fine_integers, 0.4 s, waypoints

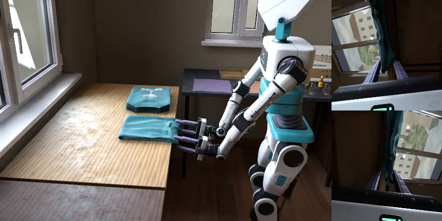R 584 -74 772, 99 6 14, -14 -1 99, 43. L 573 128 771, 98 5 20, 20 1 -98, 44. Base. Camera 426 1749 1651, 11 -91 -39, -99 -13 2
58428,-7380,77195,10818,11491,13161,4343,57347,12783,77116,-10776,10247,-12566,4392,0,0,0

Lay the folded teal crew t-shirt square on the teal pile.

58438,-7384,78270,10549,11200,13329,3761,57400,12854,78164,-10474,9958,-12715,3891,9,4,3
